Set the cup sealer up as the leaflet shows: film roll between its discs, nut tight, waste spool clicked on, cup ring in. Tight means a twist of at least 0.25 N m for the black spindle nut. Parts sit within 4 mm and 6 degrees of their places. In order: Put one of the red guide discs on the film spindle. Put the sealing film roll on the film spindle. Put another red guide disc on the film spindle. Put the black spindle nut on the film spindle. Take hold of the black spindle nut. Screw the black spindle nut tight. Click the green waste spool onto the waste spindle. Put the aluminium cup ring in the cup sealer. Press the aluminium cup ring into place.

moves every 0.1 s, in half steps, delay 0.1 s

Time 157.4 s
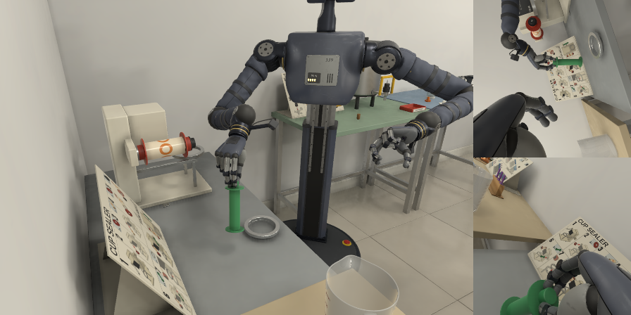C524 R497607460495594466464466413015t516532624i524563624m507562625r490543556l478542551e480592567 L609596462469535412595512471058t515490624i524417625m507417625r490460566l479461559e710570543

R547482600463498505500e498534613
R547482600463498505500e507530614
R549484599463498505500e519526618
R549484599463498505500e533522622
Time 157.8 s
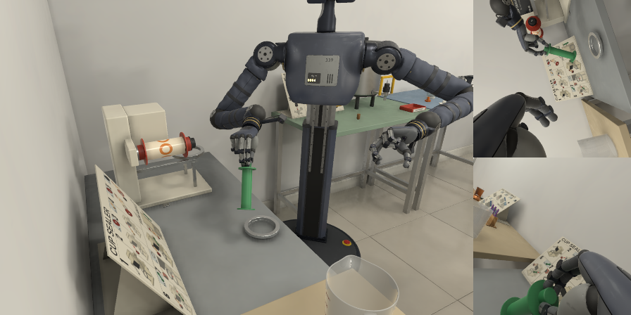C524 R506603478492582444466445424015t516532624i524563624m507562625r490543556l478542551e480601592 L609596462469535412595512471058t515490624i524417625m507417625r490460566l479461559e710571543

R547482600462498507500e544516627
R544484599462500507500e555510629
R534490594464500507500
R523496592466502506500e559482623
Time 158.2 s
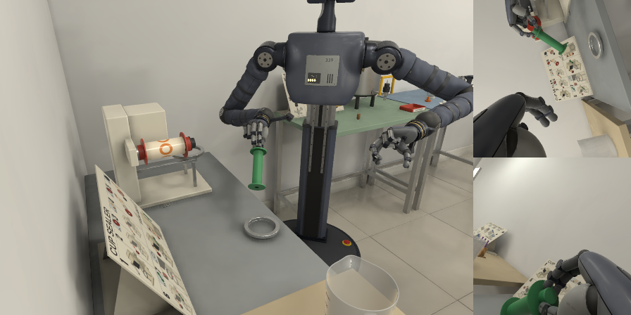C524 R516598500489563423470424442015t516532624i524563624m507562625r490543556l478542551e488604620 L609596462469535412595512471058t515490624i524417625m507417625r490460566l479461559e710571543

R510504592469504507500e520458601
R500508594471506508500e483442576
R486514597470508511500e471436560
R475518601468512512500e473440548
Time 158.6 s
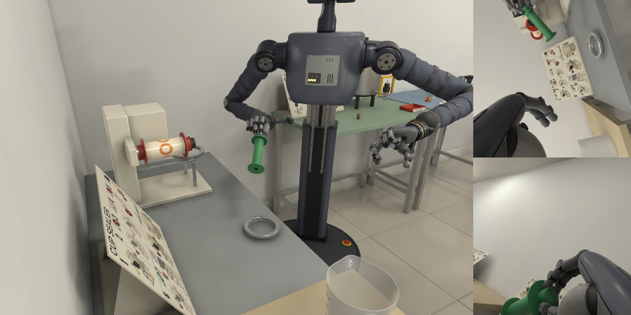C524 R518597520484543411473411462015t516532624i524563624m507562625r490543556l478542551e493596642 L609596462469535412595512471058t515490624i524417625m507417625r490460566l479461559e710571543

R474518603468512512500
R471518602470512511500
R469520603470512511500
R467520603469514509500
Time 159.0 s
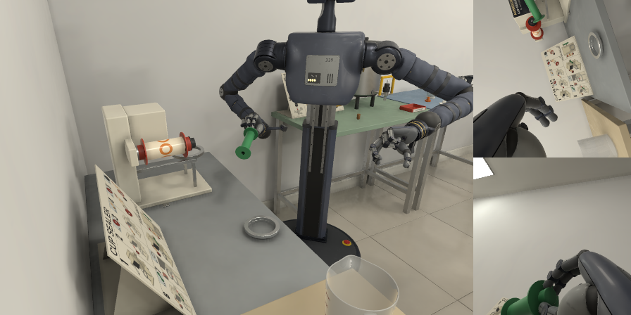C524 R511600544472516405479403489015t516532624i524563624m507562625r490543556l478542551e488583651 L609596462469535412595512471058t515490624i524417625m507417625r490460566l479461559e710571543

R463518596469516509500
R458516590473518508500
R449512578478522504500
R439506567482526498500e523494522
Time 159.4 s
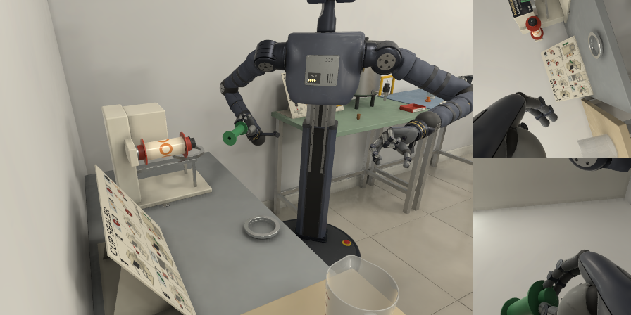C524 R503602563463497407484402510015t516532624i524563624m507562625r490543556l478542551e488579655 L609596462469535412595512471058t515490624i524417625m507417625r490460566l479461559e710571543

R428502554485530493500e525492523
R420498544490532489500e514490516
R416494537493534486500
R412494534493536486500e509490514
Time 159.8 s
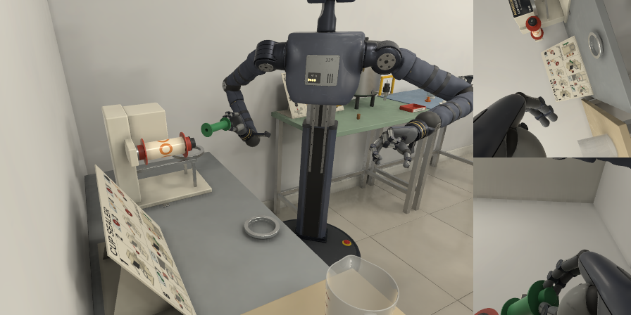C524 R485601576442489419482405525015t516532624i524563624m507562625r490543556l478542551e492577659 L609596462469535412595512471058t515490624i524417625m507417625r490460566l479461559e710571543

R412494532493536486500e536498523
R412494534492536484500t499520493m499486494e550502527
R415492535494536483500e553506523
R416492532495536485500e558514519
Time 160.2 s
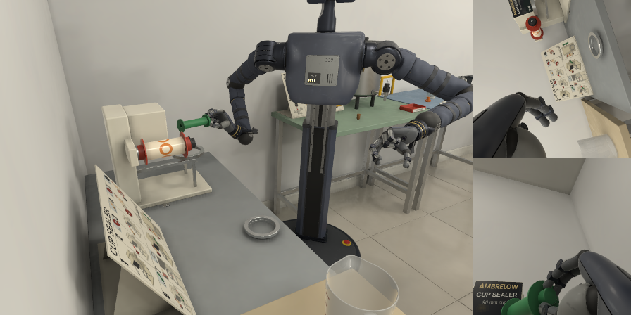C524 R465599584423493437479409536015t516532624i524563624m506562625r490543556l478542551e497575664 L609596462469535412595512471058t515490624i524417625m507417625r490460566l479461559e710571543

R424494530495532487500e546516511
R437496525496526489500
R455498516497518491500
R472500510498512494500
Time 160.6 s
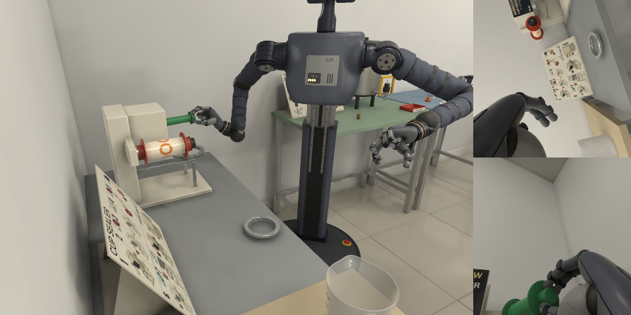C524 R451598590412498452479412543015t515532624i523563624m506562626r490543556l478542551e505577666 L609596462469535412595512471058t515490624i524417625m507417625r490460566l479461559e710571543

R486500507499508498500
R495500504
hold
hold
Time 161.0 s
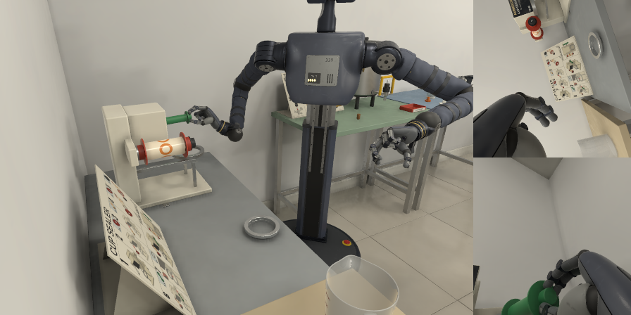C524 R447598591409499458480413545015t515532624i523563624m506562626r490543556l478542551e505578666 L609596462469535412595512471058t515490624i524417625m507417625r490460566l479461559e710571543

R497500499
R495502498498502501500
R492502496499502503500
R492502495499502504500
R494500494
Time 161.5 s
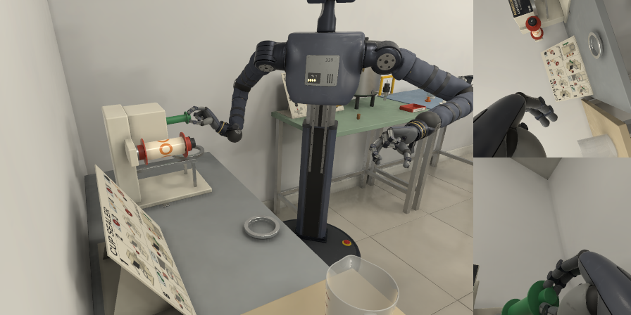C524 R446598591409499459481413546015t515532624i523563624m506562626r490543556l478542551e505579665 L609596462469535412595512471058t515490624i524417625m507417625r490460566l479461559e710571543

R495502498499500503500
R497500499498500501500
hold
R500500500
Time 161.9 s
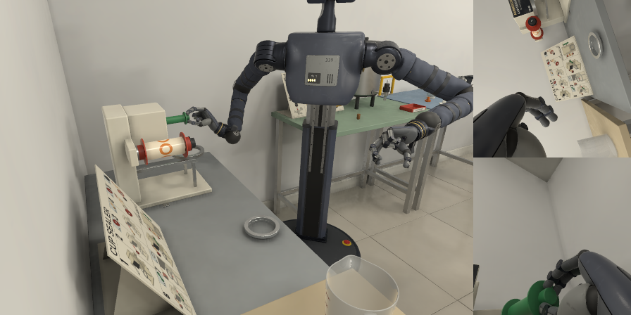C524 R445598590409497459483413546015t515532624i523563624m506562626r490543556l478542551e505580664 L609596462469535412595512471058t515490624i524417625m507417625r490460566l479461559e710571543

hold
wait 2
R497500499
hold
R495498498
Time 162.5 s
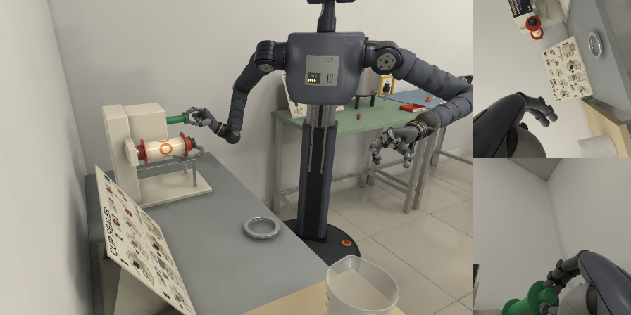C524 R445598590409497459482413547015t515532624i523563624m506562626r490543556l478542551e505581664 L609596462469535412595512471058t515490624i524417625m507417625r490460566l479461559e710571543

R492498496
R490500495
R492500496
R493500498
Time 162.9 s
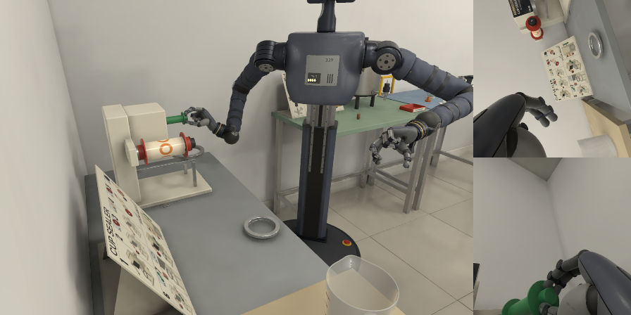C524 R443598589409497459482413547015t515532624i523563624m506562626r490543556l478542551e504581663 L609596462469535412595512471058t515490624i524417625m507417625r490460566l479461559e710571543

R496500499
R497500499
hold
Rt501519494i499493498m499485493
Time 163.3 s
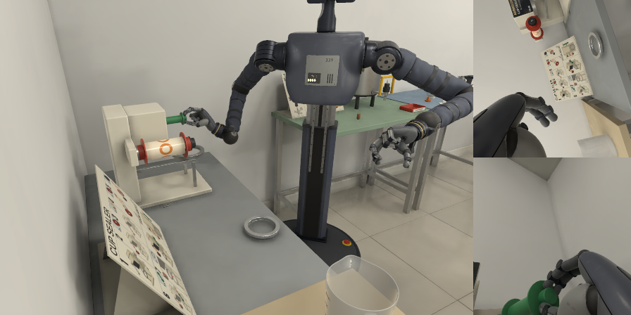C524 R442598589409497459482413547015t515532624i523563624m506562626r490543556l478542551e503581663 L609596462469535412595512471058t515490624i524417625m507417625r490460566l479461559e710571543

hold
hold
R492500496
R485500493
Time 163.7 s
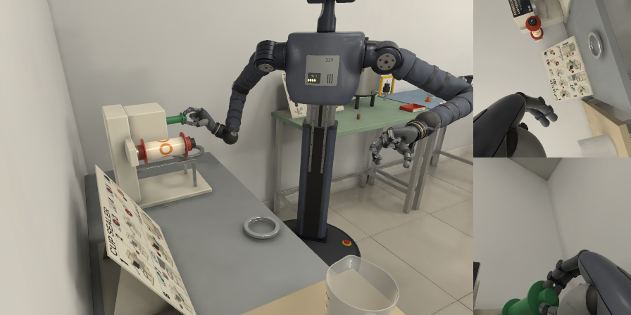C524 R442598589409497459482413547015t516532624i524563624m506561625r490543556l478542551e503581663 L609596462469535412595512471058t515490624i524417625m507417625r490460566l479461559e710571543

R469498486
R454498478
R441500472
R436500470
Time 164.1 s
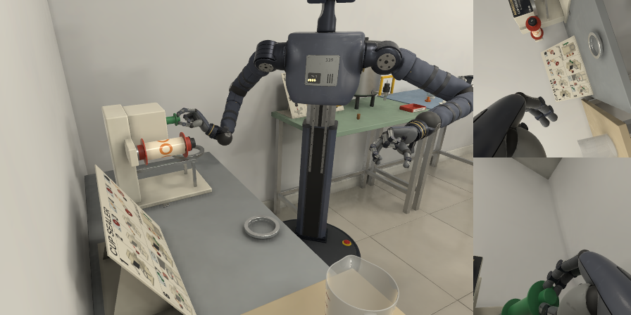C524 R434598585409497459482413547015t516532624i524563624m506561625r490543556l478542551e500583660 L609596462469535412595512471058t515490624i524417625m507417625r490460566l479461559e710571543

R439500471
R444500475
R456500480e472504476
R466498483
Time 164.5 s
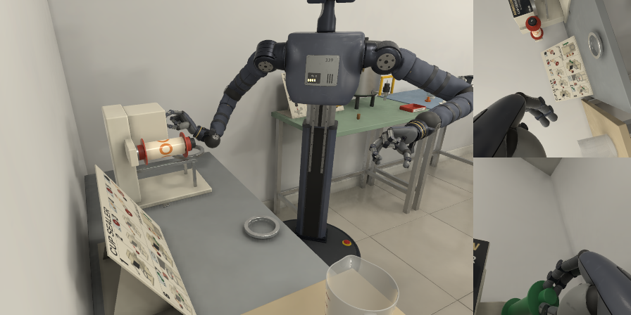C524 R422598579409496459482413547015t516532624i524563624m506561625r490543556l478542551e493586653 L609596462469535412595512471058t515490624i524417625m507417625r490460566l479461559e710571543

R472498487
R475500490
R478500491t502522492m500488495
R473500489
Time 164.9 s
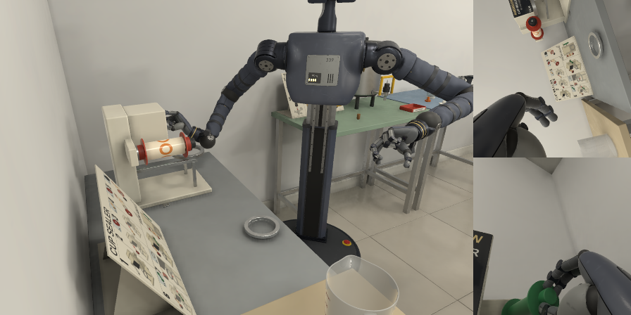C524 R417598577409497459482413546015t516532624i524563624m506561625r490543556l478542551e490586650 L610596462469535412595512471058t515490624i524417625m507417625r490460566l479461559e710571543

R467500486
R467500486
R470500487499502503500
R473500489
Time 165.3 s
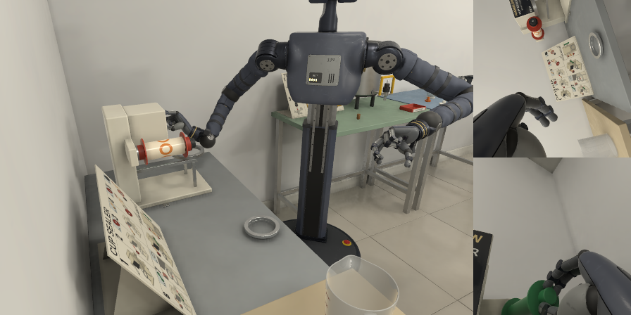C524 R417598577409497459482413546015t516532624i524563624m506562625r490543556l478542551e489586650 L610596462468535412595513471058t515490624i524417625m507417625r490460566l479461559e710571543

R480500492
R488500496
R495500498
R503500501
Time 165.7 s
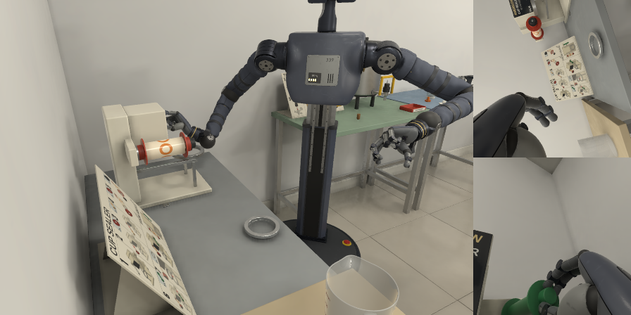C524 R417598577409497459482413546015t516533624i524563624m506562626r490543556l478542551e490586650 L610596462469535412595512471058t515490624i524417625m507417625r490460566l479461559e710571543

R507500502
R509500501
hold
R508498504 L500500500
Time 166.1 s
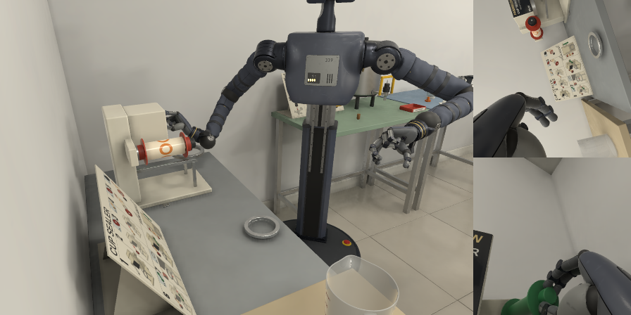C524 R417598577409496459483413547015t516533624i524564624m506562626r490543556l478542551e490586650 L609596461469535412595512471058t515490624i524417625m507417625r490460566l479461559e710571543

hold
hold
Rt501516494i499494498m499490495
Rt500505499i500498500m500497499 L505498502
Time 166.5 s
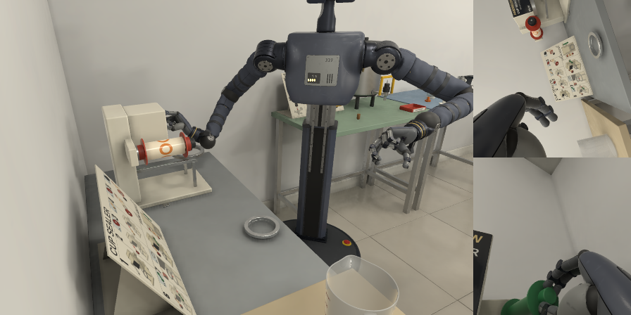C524 R417598577409496459483413547015t517533624i524564624m507562626r490543556l478542551e490586650 L609596461469535412595512471058t515490624i524417625m507417625r490460566l479461559e710571543

Rt500499500i500501500m500501500
R508500504t500498500i500502500m500502500 L503500501
Rt500498500i500504500m500503500
Rt500497500i500505500m500504500
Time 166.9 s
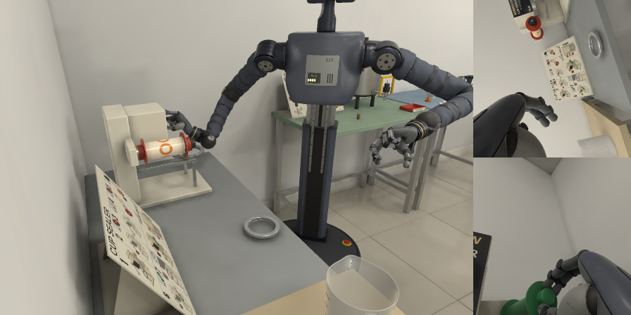C524 R418598578409496460483413547019t517530624i524565625m506563626r490543556l478542551e491586651 L609596462469535412595512471058t515490624i524417625m507417625r490460566l479461559e710571543

Rt499491500i500508501m500510500r500498504l500498504
Ri500505500m500508499l500499503
Ri500502500r500498506l501498505
Rl500500503
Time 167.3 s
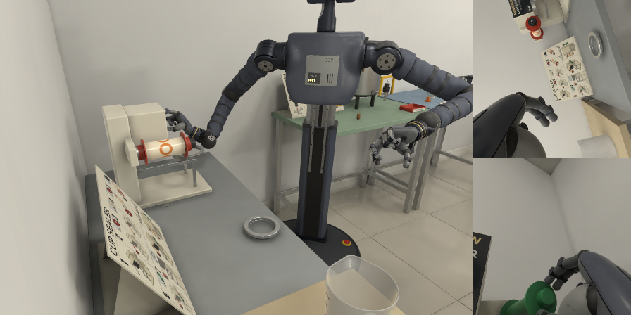C524 R418598578409496459483413547036t516522624i524573625m506573625r490541559l478540554e491586651 L609596462469535412595512471058t515490624i524417625m507417625r490460566l479461559e710571543

Rr500500504l500500503
Ri500501500r500500502l500500502
Rr500500502
Rr500500502l501500501
Rl501500501
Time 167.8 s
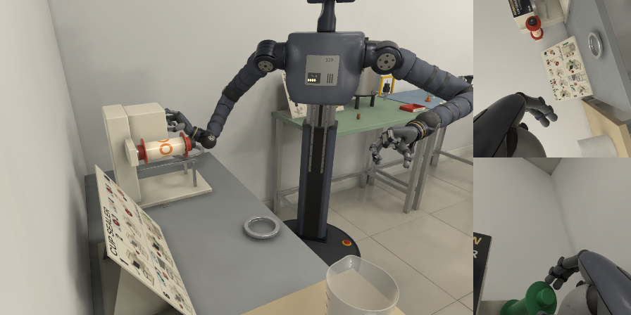C524 R418598578409496459483413547038t515521624i524574625m506574625r490541565l478540558e491586651 L609596462469535412595512471058t515490624i524417625m507417625r490460566l479461559e710571543

hold
R505500502l500499501
R514500503
R526498501504498499500
R538498495506494498500
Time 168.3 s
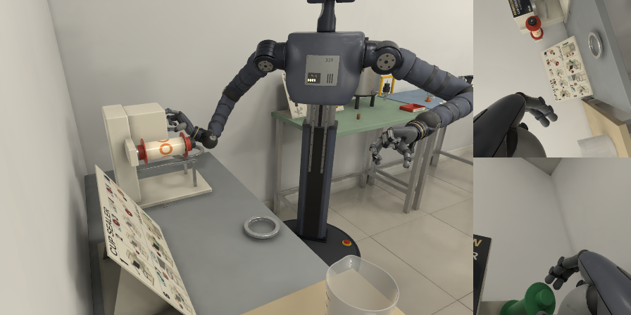C524 R419598578409496459483413547038t515521624i524574625m506574625r490541566l479539560e491586651 L609596462469535412595512471058t515490624i524417625m507417625r490460566l479461559e710571543

R553496481510490498500
R563494469516486498500e498478518
R570494451522482496500
R571492438524478496500t500502500i500497500m500497500
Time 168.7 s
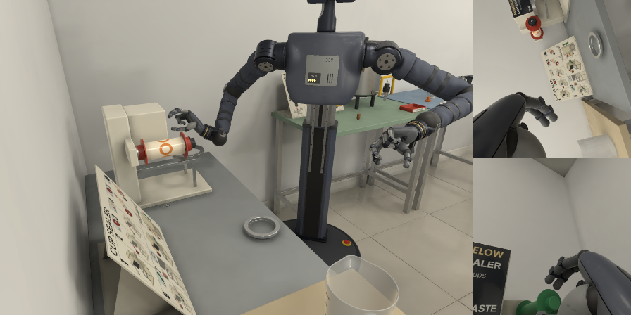C524 R430598574412501453478410538038t515521624i524574625m506574625r490541566l478539560e493583655 L609596462469535412595512471058t515490624i524417625m507417625r490460566l479461559e710571543

R572490429526476497500t500505499i499498500
R572492427528476496500t500502500i500498500
R572494427528474494500t500506499i500498500m500497499e474486492
R570496428528474494500t501514497i499493499m500493498r500500497l501501498e472490487
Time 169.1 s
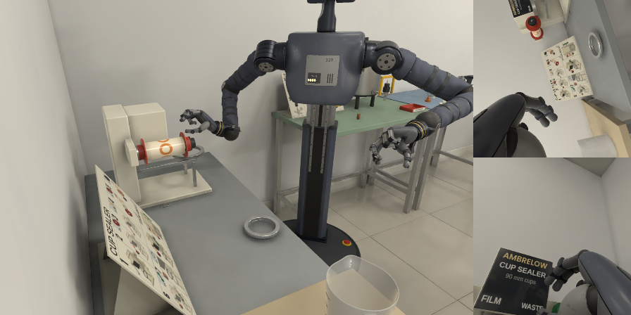C524 R449596557422517440470405512032t516524624i524571625m506571625r490541566l478539560e490580656 L609596462469535412595512471058t515490624i524417625m507417625r490460566l479461559e710571543

R565500427528476496500t500501500i500499500m500499500r500499500l501500500e474498482
R561506427528476496500t499494501m500503501e479506476
R559514428530476495500t499491502i501503501r500500502l500500501e479510471
R555520429530478495500e482516468
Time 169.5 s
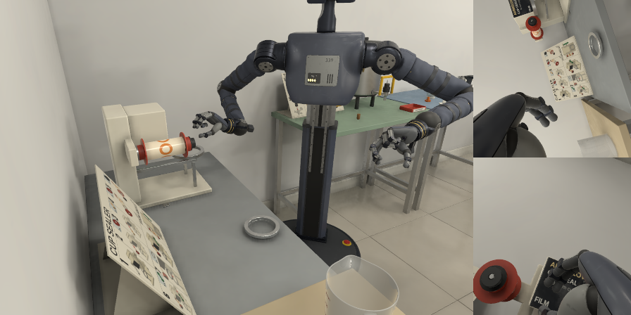C524 R463598541434533432467407486028t515526624i524569625m506570625r490540566l479539559e485580652 L609596462469535412595512471058t515490624i524417625m507417625r490460566l479461559e710571543

R551524430530478494500e483520464
R551526430530478494500e483524459
R551528428532478495500e485528452
R551528428532478495500e485530446
